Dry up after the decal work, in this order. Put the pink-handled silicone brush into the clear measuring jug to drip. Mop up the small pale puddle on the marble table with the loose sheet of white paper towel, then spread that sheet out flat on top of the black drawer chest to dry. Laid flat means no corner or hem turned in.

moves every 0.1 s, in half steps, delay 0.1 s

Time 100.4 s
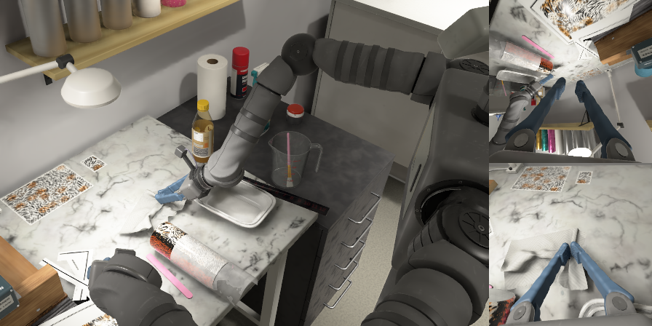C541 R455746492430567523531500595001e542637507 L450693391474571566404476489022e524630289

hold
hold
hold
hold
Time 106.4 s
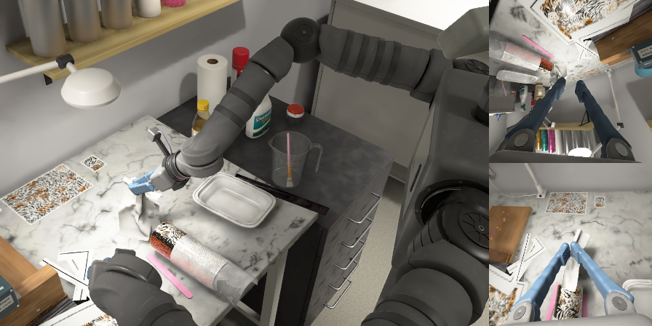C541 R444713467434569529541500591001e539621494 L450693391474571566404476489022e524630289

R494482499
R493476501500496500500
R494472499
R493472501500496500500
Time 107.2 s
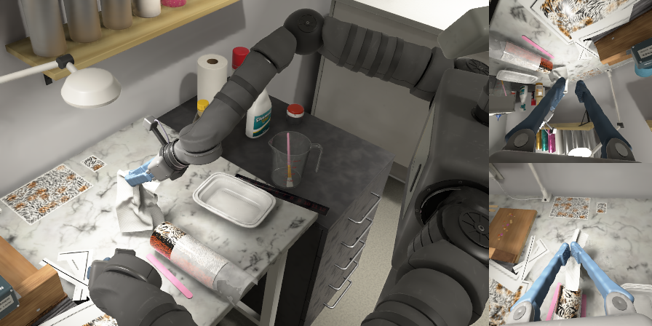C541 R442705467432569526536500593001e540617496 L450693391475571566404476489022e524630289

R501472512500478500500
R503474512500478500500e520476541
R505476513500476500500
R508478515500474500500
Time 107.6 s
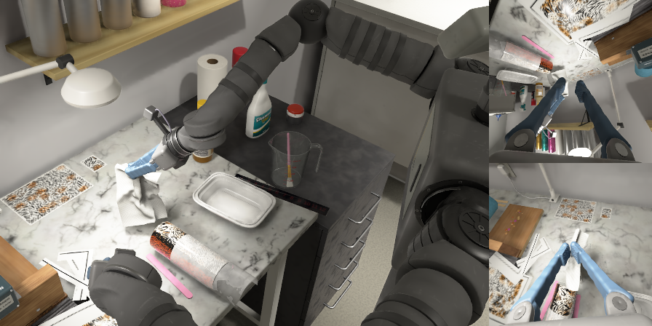C541 R442701469430569518524500597001e543614502 L450693391475571566404476489022e524630289

R512482512498472499500
R512486512498472499500
R512490512500470500500
R512494512500470500500
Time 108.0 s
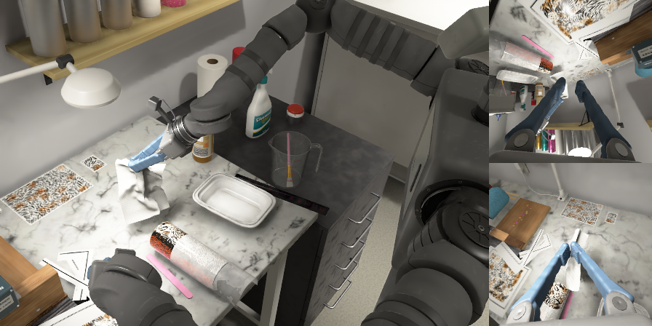C541 R444698471428569507509500600001e547611510 L450693391475571566404476489022e524630289

R514496511500470500500
R514498511498470499500
R517500511500470500500e529512550
R516500512500470500500e527514549
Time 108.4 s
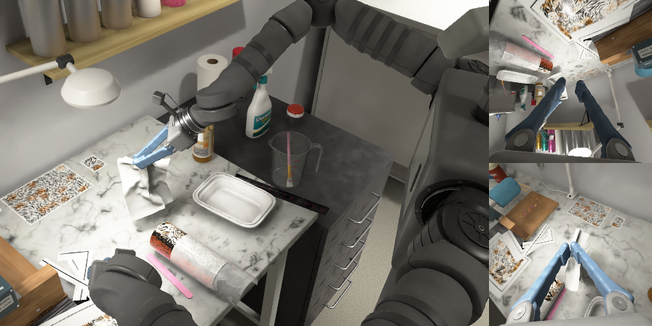C541 R447697473428569493491500600001e553611520 L450693391475571566404476489022e524630289

R516500512500472500500e528516547
R514498511497472501500e528516543
R517500511498472499500e527516540
R517500511500472500500e526514537
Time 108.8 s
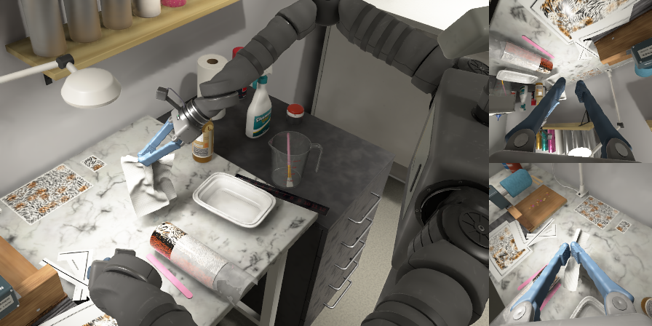C541 R449697475429569483477500597001e556613526 L450693391475571566404476489022e524630289

R516500512500472500500e524514534
R517498511500470500500e523514531
R516498512500470500500
R516498512500472500500
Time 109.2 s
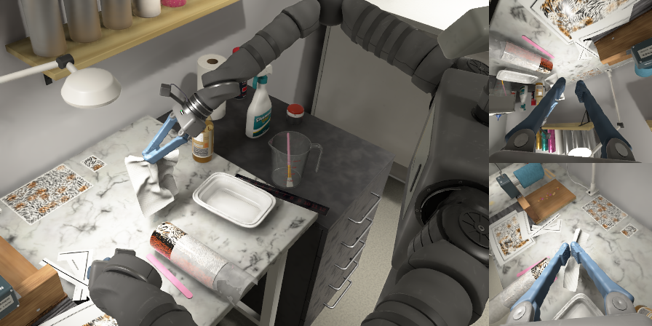C541 R452697477434569471460500592001e561616533 L450693391475571566404476489022e524630289

R515500510499472502500
R517500511500472500500
R517500511500470500500
R517498511500470500500
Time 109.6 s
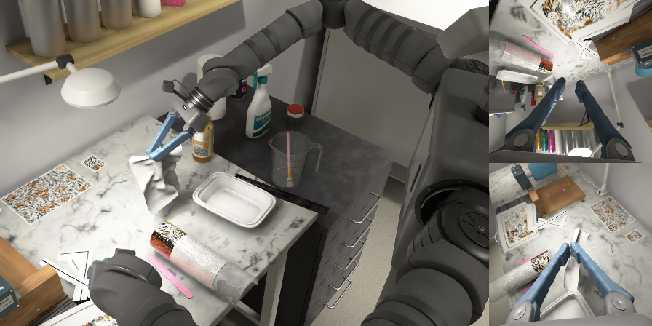C541 R455697479439569461446500584001e565622538 L450693391474571566404476489022e524630289

R517498511497470501500
R517498511499472502500
R515500510499476502500
R512500508500480500500
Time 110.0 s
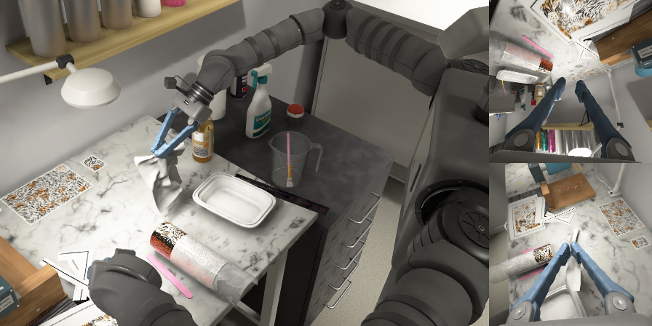C541 R457697480445569453435500576001e567629541 L450693391474571566404476489022e524630289

R508500506500486500500
R505500503500490500500
hold
hold
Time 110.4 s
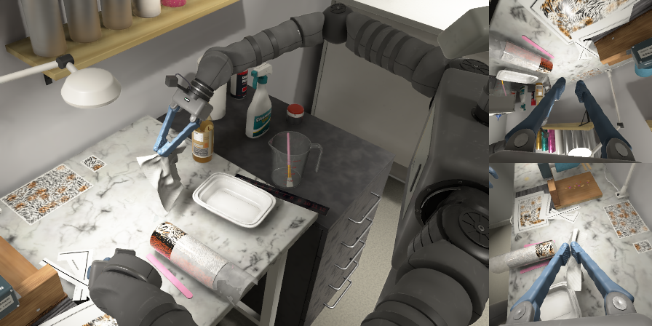C541 R458697481449569449429500571001e568632542 L450693391474571566404476489022e524630289

R500500500
hold
hold
hold
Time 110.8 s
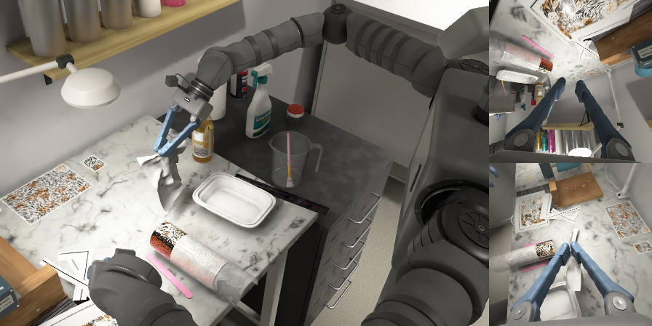C541 R458697481449569448429500570001e568633542 L450693391474571566404476489022e524630289

hold
hold
hold
hold
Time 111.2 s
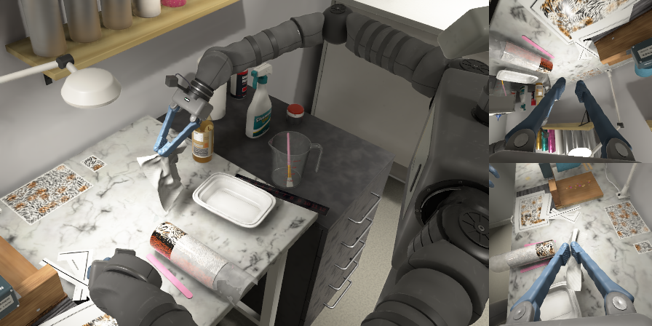C541 R458697481449569448429500570001e568633542 L450693391474571566404476489022e524630289

hold
hold
hold
hold
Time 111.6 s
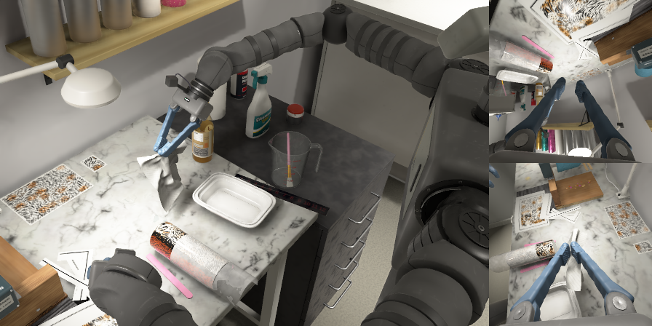C541 R458697481449569448429500570001e568633542 L450693391474571566404476489022e524630289

hold
hold
R500502500501500498500
R498504499
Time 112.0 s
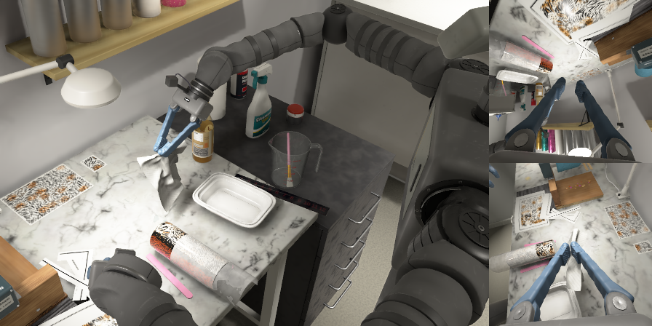C541 R458697481449569448429500570001e568633542 L450693391474571566404476489022e524630289

R497508496504500497500
R494510495506500496500
R495514493508500493500
R493514492508500493500
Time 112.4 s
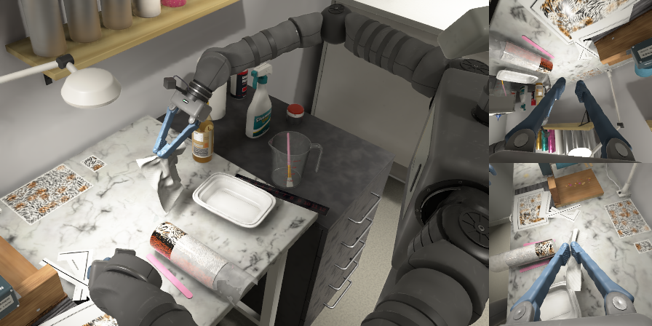C541 R458698481450571450429500571001e567632541 L450693391474571566404476489022e524630289

R494516490509500491500
R493516492508500493500
R493518492508500493500
R493518492508500493500
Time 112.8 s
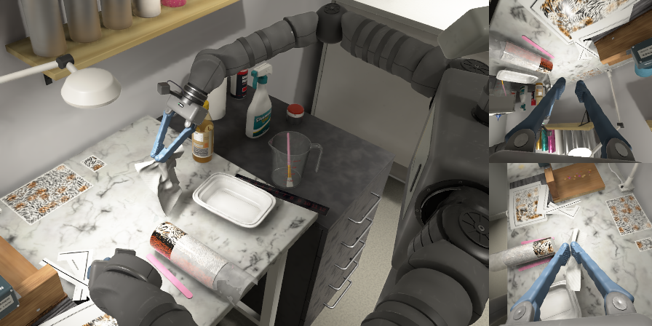C541 R457701479453575453429500571001e563630537 L450693391474571566404476489022e524630289

R493518492509500491500
R493518492509500491500
R494522495
R495526497504500495500
